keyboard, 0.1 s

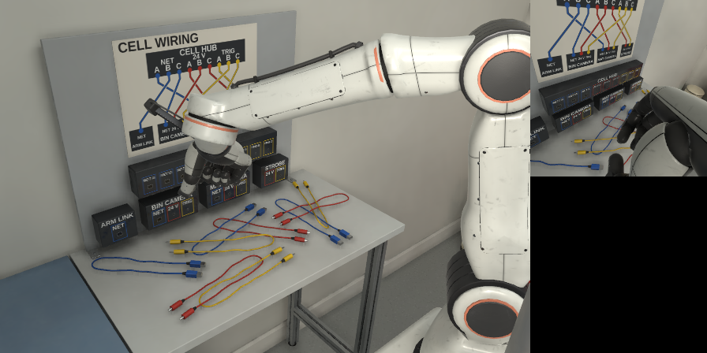R -145 491 861, -38 91 16, 38 0 92, 8, tips 25 46 155, 25 88 156, 9 62 106, -14 57 94, -30 55 85. Base. Camera 772, 1 47 88, 100 -1 0

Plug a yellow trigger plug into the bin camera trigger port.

> f7 w1
